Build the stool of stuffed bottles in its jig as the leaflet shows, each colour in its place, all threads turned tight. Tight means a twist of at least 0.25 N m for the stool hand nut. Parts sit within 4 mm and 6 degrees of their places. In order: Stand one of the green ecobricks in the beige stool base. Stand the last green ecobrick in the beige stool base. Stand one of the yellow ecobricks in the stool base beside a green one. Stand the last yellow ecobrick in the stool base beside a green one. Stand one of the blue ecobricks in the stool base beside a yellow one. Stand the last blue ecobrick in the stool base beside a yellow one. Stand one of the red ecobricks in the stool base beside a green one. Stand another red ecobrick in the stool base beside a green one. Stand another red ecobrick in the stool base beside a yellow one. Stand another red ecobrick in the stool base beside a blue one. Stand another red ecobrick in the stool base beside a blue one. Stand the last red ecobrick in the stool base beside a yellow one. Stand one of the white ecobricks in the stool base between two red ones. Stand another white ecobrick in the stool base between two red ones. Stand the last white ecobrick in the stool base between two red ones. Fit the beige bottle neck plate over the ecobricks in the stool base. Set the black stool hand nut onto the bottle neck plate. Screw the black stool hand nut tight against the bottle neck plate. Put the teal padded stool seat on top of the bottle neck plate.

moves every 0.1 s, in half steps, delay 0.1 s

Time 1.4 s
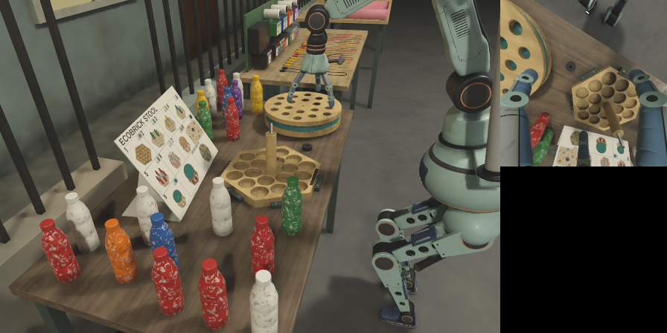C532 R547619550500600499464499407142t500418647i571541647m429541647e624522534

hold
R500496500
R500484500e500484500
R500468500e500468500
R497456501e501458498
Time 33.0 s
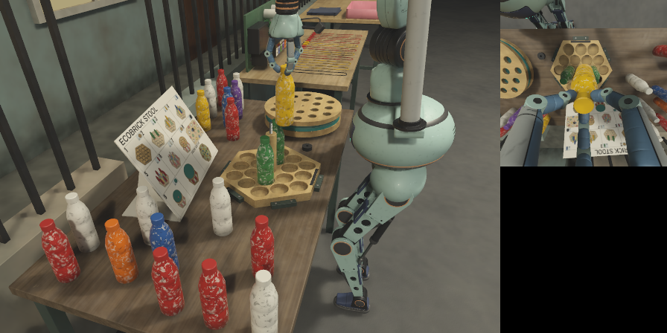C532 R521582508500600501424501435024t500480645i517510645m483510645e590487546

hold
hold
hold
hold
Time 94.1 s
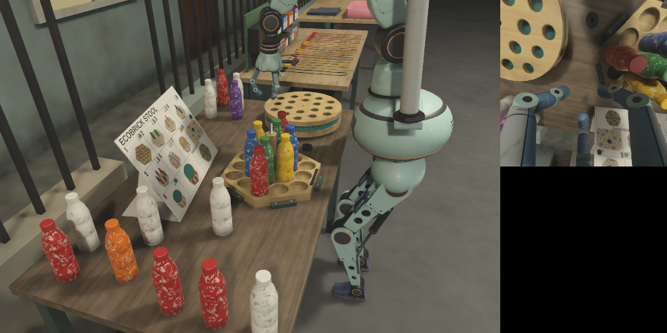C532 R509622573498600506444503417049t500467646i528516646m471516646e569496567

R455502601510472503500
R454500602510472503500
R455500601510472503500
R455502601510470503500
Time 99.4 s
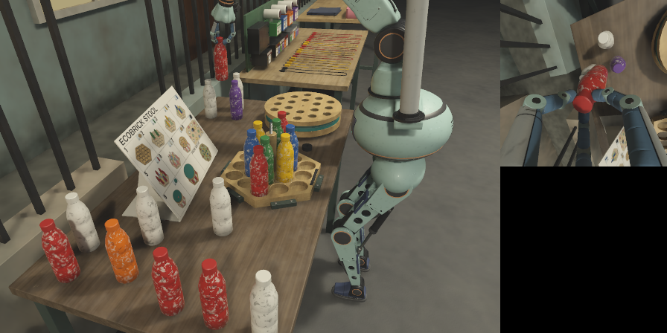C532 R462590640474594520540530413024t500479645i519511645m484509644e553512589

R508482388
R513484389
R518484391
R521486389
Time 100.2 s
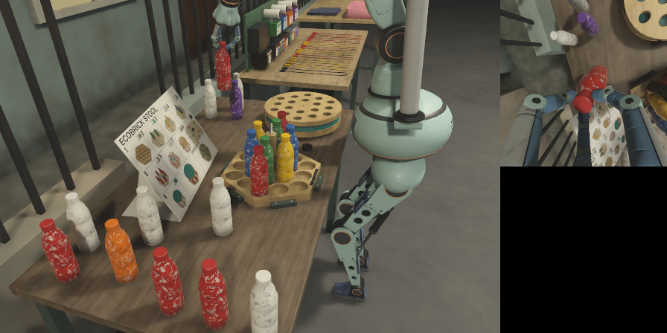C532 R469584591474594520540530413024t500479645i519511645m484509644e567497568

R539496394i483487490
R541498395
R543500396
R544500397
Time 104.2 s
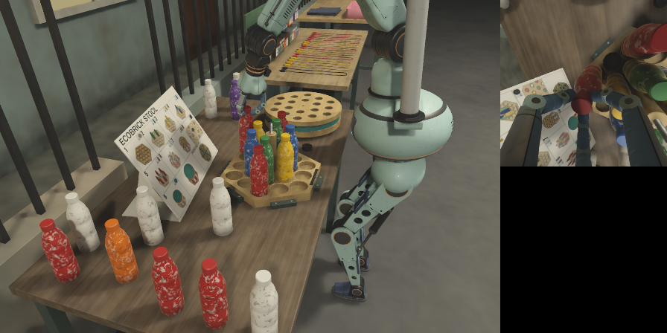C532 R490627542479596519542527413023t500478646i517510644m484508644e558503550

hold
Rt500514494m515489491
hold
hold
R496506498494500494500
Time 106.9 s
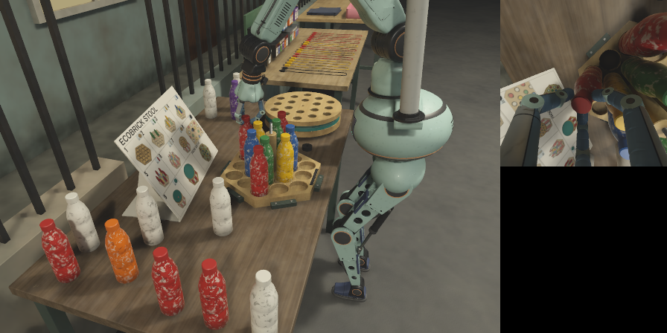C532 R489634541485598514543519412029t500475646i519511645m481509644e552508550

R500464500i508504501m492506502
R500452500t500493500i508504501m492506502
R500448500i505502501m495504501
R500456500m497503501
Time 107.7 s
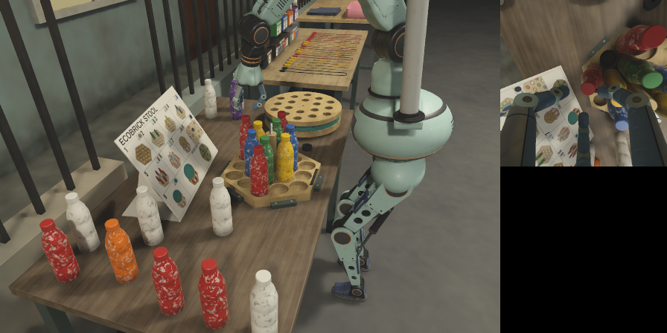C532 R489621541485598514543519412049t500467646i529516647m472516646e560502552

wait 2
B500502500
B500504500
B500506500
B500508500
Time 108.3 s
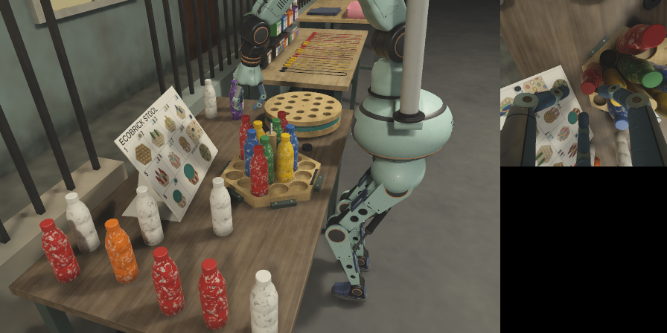C532 R489621541485598514543519412049t500467646i529516647m472516646e559502551

B500510500
B500512500
B500515500
B500517500
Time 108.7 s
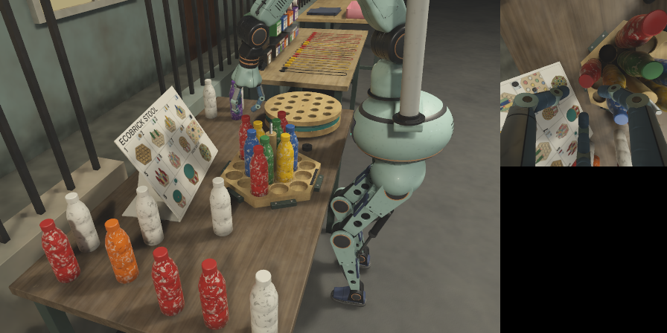C532 R488621536485598514543519412049t500467646i529516647m472516646e558502547

B500519500
B500521500
B500523500
B501525500
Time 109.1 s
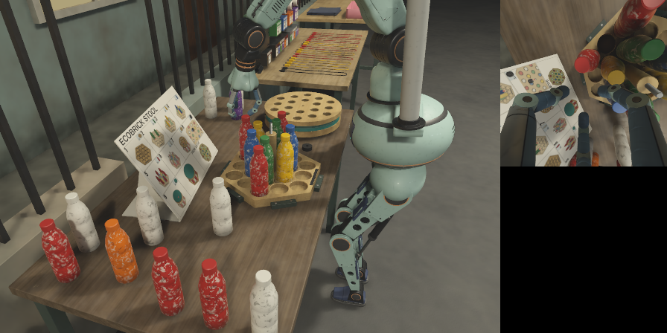C532 R485621529485598514543519412049t500467646i529516647m472516646e555502539

B501526500
B500528500
B500530500
B500531500
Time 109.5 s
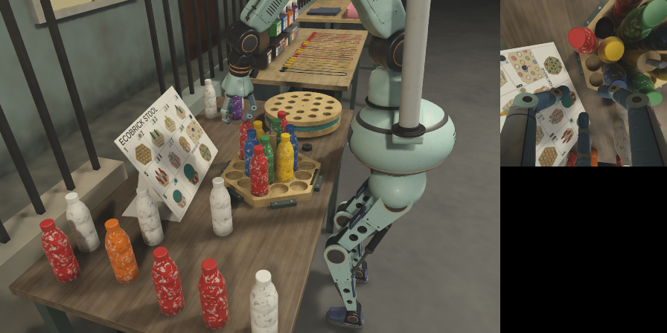C532 R481621518485598514543519412049t500467646i529516647m472516646e551502528

B500533500
B500534500
B500535500
B500536500
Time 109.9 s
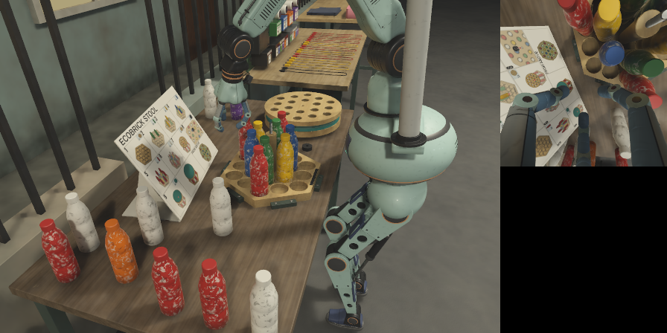C532 R476621504485598514543519412049t500467646i529516647m472516646e547502515

B500538500
B501538500
B501539500
B500538500
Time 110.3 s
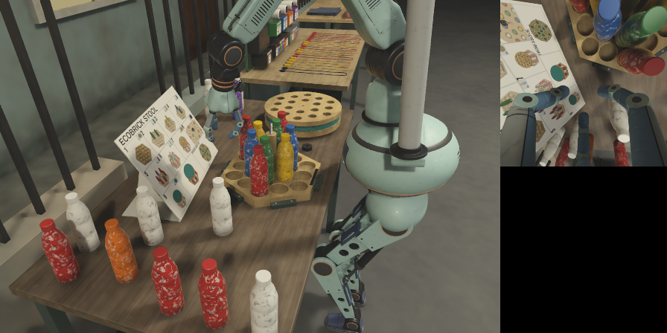C532 R471621489485598514543519412049t500467646i529516647m472516646e541502499

B500539500
B500540501
B500540501
B500539500
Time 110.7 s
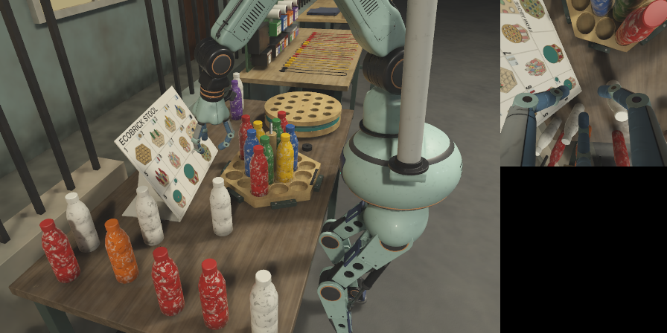C532 R465621472485598514543519412049t500467646i529516647m472516646e535502483

B500539500
B501539500
B501539500
B500539500
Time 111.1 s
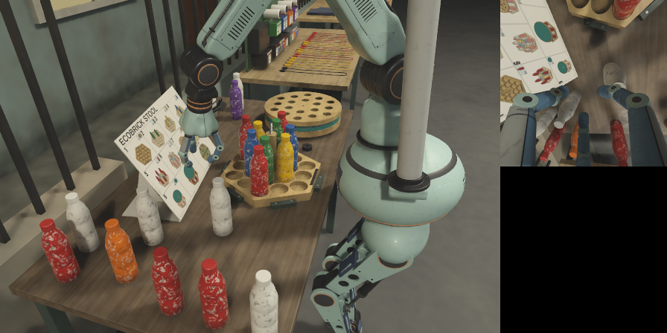C532 R459621456485598514543519412049t500467646i529516647m472516646e529502467

B500538500
B500537500
B500536500
B500535500
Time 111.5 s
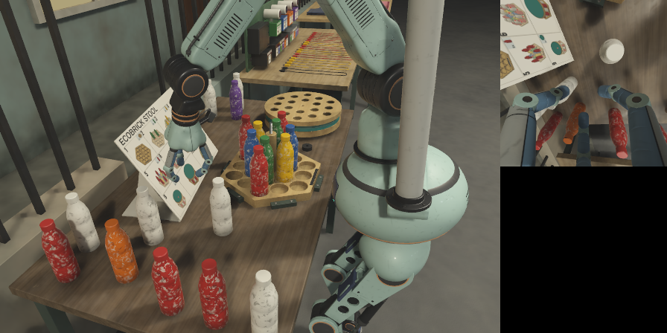C532 R453621440485598514543519412049t500467646i529516647m472516646e524502451

B500533500
B501532500
B501531500
B500529500
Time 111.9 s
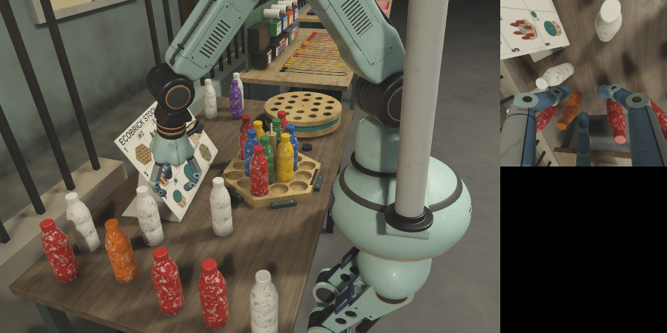C532 R448621426485598514543519412049t500467646i529516647m472516646e519502437

B500528500
B500526500
B500524500
B500522500
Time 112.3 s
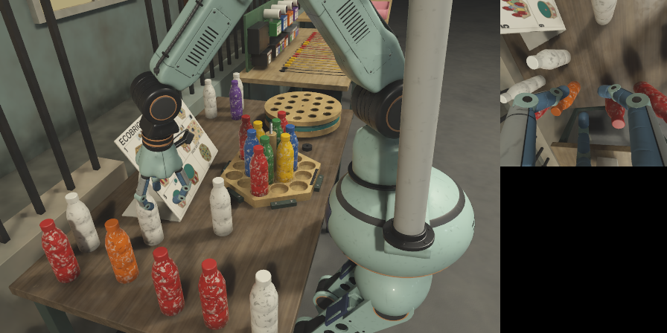C532 R444621414485598514543519412049t500467646i529516647m472516646e514502425

B500520500
B500518500
B500516500
B500514500
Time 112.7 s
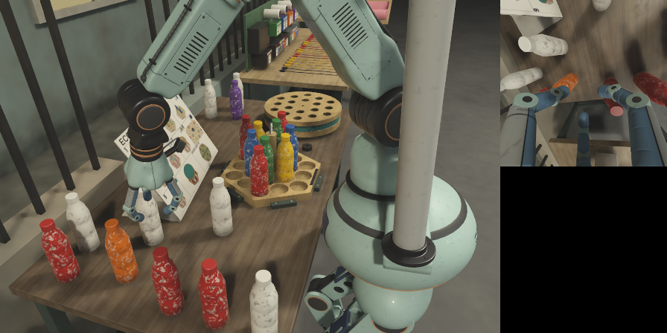C532 R441621405485598514543519412049t500467646i529516647m472516646e512502416

B500512500
B500510500
B500507500
B500505500
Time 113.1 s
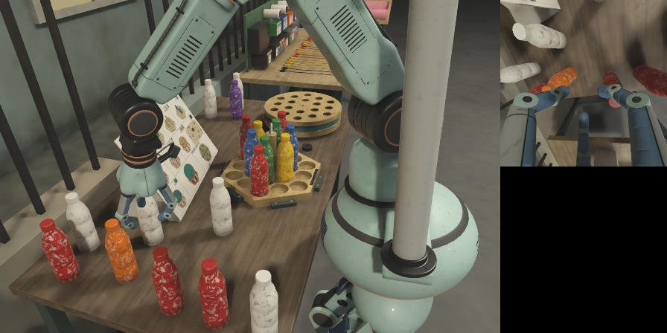C532 R439621400485598514543519412049t500467646i529516647m472516646e510502411

hold
hold
hold
R478502506500498500500
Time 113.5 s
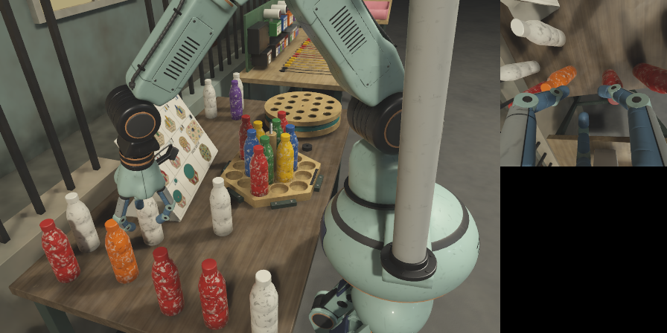C532 R439621399485598514543519412049t500467646i529516647m472516646e509502410

R453504511497494501500
R428506516496490500500
R413508519496488500500
R404508521496488500500
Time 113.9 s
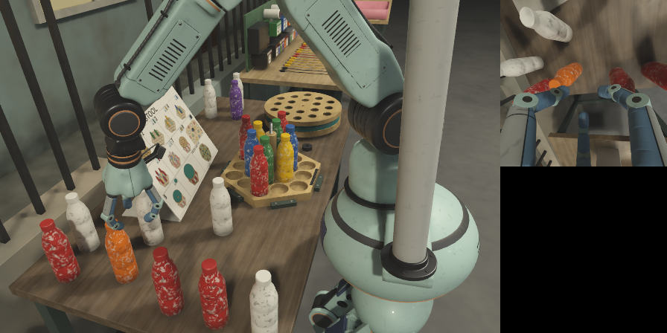C532 R429621401484598512547518414049t500467646i529516647m472516646e504506411

R402508522495488502500
R402508522496488503500
R404508523496488503500
R402508522495488502500
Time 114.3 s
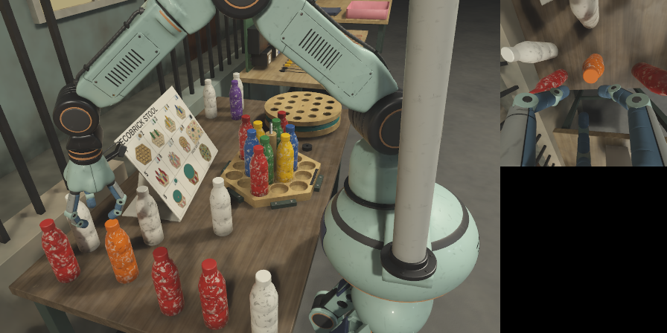C532 R408623406484598507555514418049t500467646i529516647m472516646e491517413

R404508521495488502500
R414508520496488503500
R424508518496490503500
R444504511499494502500
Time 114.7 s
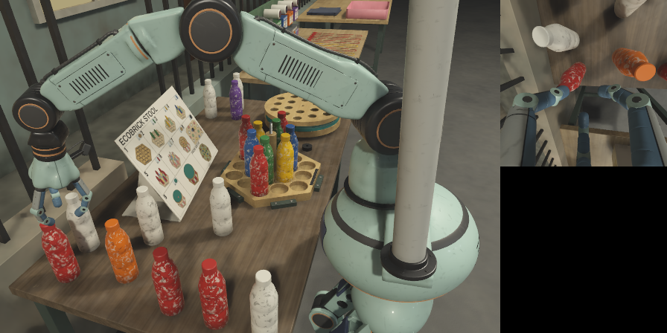C532 R387625410483599501563511423049t500467646i529516647m472516646e479535416

R464502508499496502500
R482500504
hold
hold
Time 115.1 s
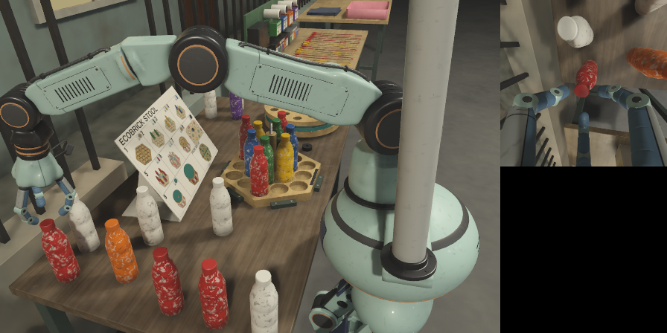C532 R379626412483599499565511425049t500467646i529516647m472516646e474546417

hold
hold
R495516497
R489532494500498500500t500504500i495498500m504498500
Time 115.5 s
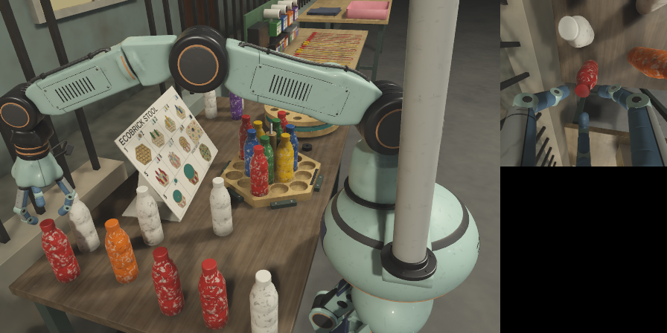C532 R379625412483598499565511425049t500467646i529516647m472516646e474546417

R488540496
R490536497t500509500i495497500m504498500
R494530499t500504500i496497500m504498500
R496526500t500504500i496497500m504498500
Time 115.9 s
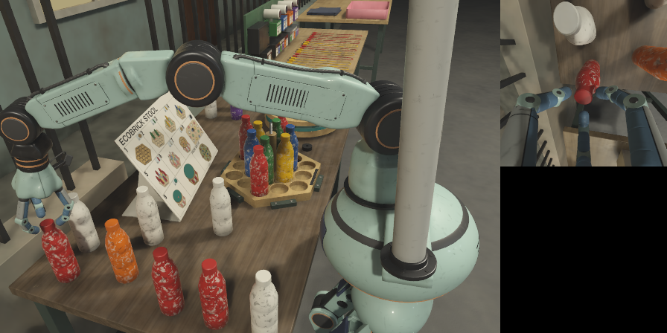C532 R376633411483599499566511426041t500471646i524514647m475515646e472553416

Rt500503500m504497500
Rt500504499i495497498m504497498
R500500500t500510496i487493494m512493494
Rt500515494i481489490m518490491
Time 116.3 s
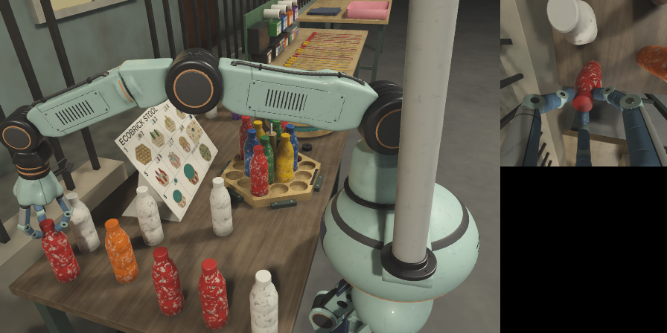C532 R376636411483598499566511426031t500476646i521512647m479512646e471556416

Rt500508497i490494496m509495497
Rt500509497i490493495m509495496
Rt500509496i489493494m510494495
Rt500510496
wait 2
R504474500500502500500
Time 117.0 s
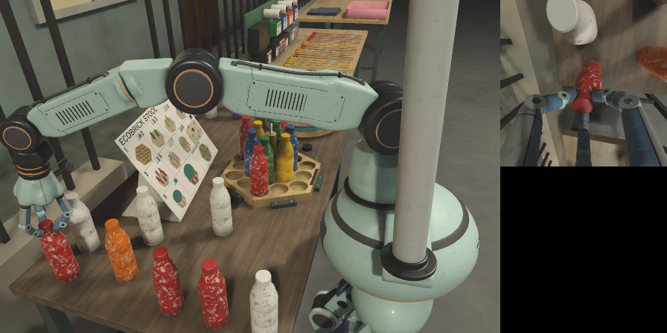C532 R376637411483598499566511426025t500479645i518510645m483510645e471556416

R509446500
R520422504500502500500t500510496i488492494m511493494
R532408508500504500500t500511495i487491493m512492493
R541402513500506500500t500513494i485490492m514491492
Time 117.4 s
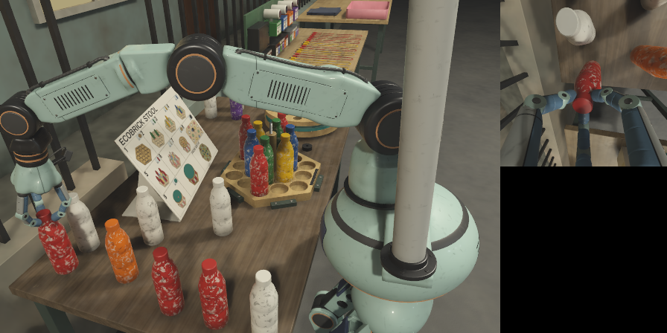C532 R378627411482598499565511425025t500479645i518510645m483510645e474547416

R550406516501508498500t500515493i483489490m516490491
R561414522501514498500
R570420526500518500500
R576428532500516500500i483489491
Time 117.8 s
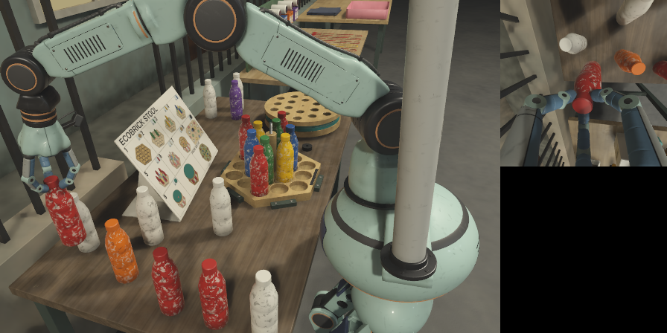C532 R389606415482598501559512420024t500479645i518510645m483510644e484526418

R578434536499514497500
R576442544499514497500
R577448551501514498500
R577456560501516498500
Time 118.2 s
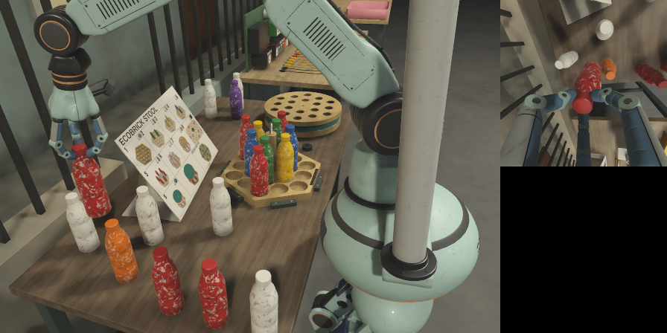C532 R406592423482598503549511414024t500479645i517510645m483510644e501508422

R577464567501516498500
R572478573501518498500
R568484580501520498500
R566492584499518497500
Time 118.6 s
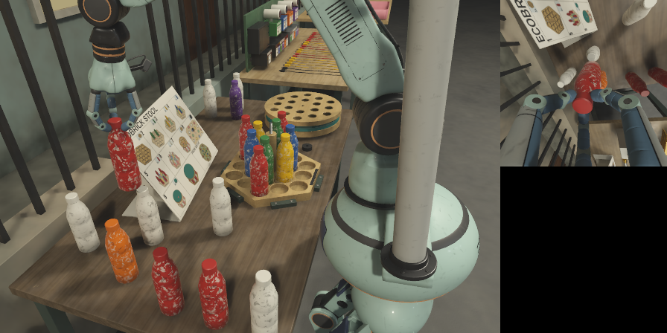C532 R423585437482598505538512408024t500479645i517510645m483510644e516498426

R567496586499516497500
R564498587501516498500
R564498587502516501500
R563500586500514500500
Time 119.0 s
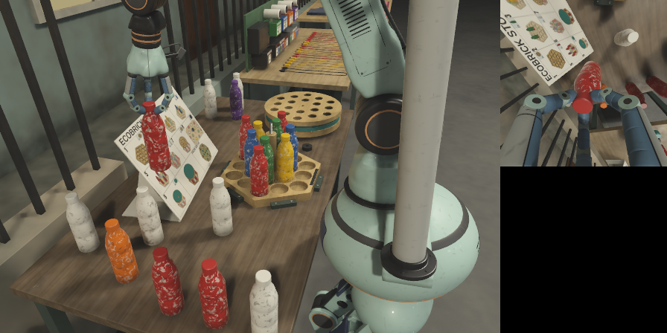C532 R437583456484598507526511404024t500479645i517510645m483510644e526493430

R563500586501514498500
R564498587501516498500
R565498585501516498500
R565498585501516498500
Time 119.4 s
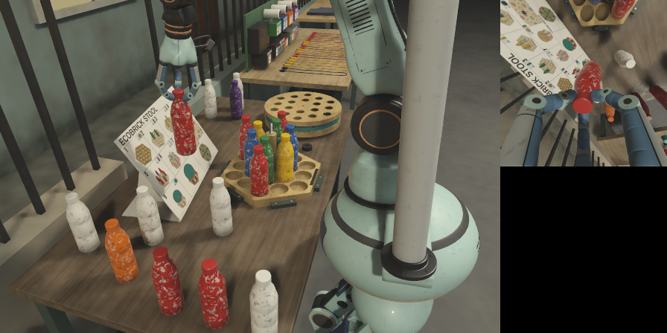C532 R451584475484598508515510402024t500479645i517510645m483510644e532491433

R564500587501516498500i484489491m516489491
R563500586503514499500
R562500583503514499500
R557498576501514498500
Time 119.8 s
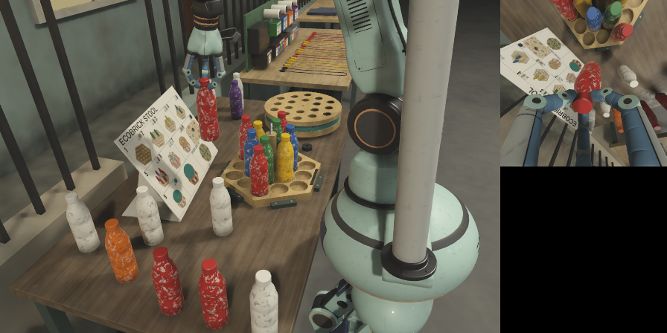C532 R465584494486598510504511401024t500479645i518510645m483510644e536490436

R551498569501512498500
R537500550501510498500
R524500531
R512498516502502501500
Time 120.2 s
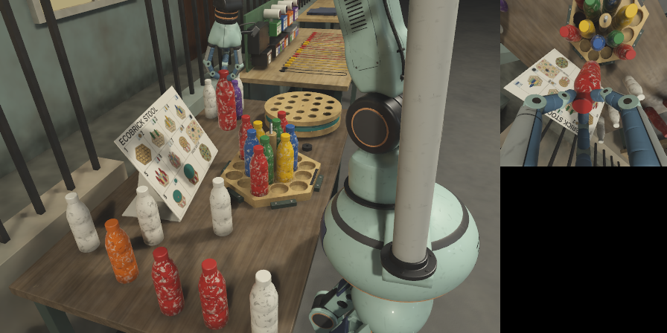C532 R476583509487599511494510401024t500479645i518510645m483509644e537491441

hold
hold
R498500499
hold
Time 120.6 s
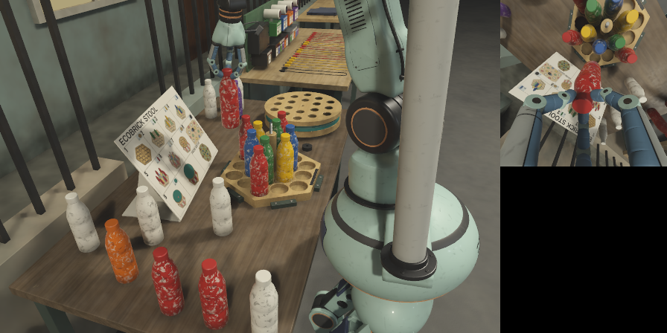C532 R478583511487598512493511401024t500479645i518510645m483509644e537491441

hold
hold
R502520501
R502546501
R502568501
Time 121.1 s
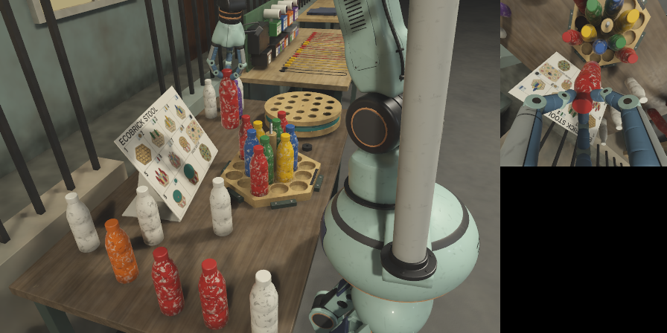C532 R478585511487598512493511401024t500479645i518510645m483509644e537491442

R502580501499500502500
R503590499i484489491m515488491
R501596498
R501596498
